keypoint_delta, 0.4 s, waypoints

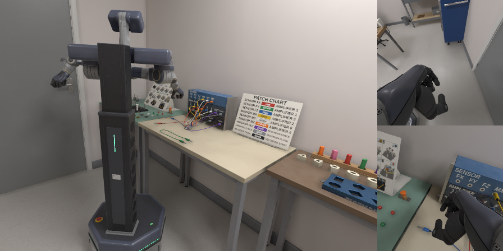R -93 310 1680, -26 91 31, 76 0 65, 10, tips 17 29 106, 18 65 108, 6 43 74, -10 40 66, -21 39 59. L -980 249 1551, -26 90 35, 53 -17 83, 11, tips 17 -28 107, 17 -66 107, 6 -43 74, -10 -41 66, -22 -39 59. Base. Camera 496, 2 30 95, 100 -6 0

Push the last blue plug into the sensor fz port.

R504593501504501503497501497t500500500i500500500m500500500r500500499l499500500 L500500500t500500500i500500500m500500501r500500499l500501500 B500500500
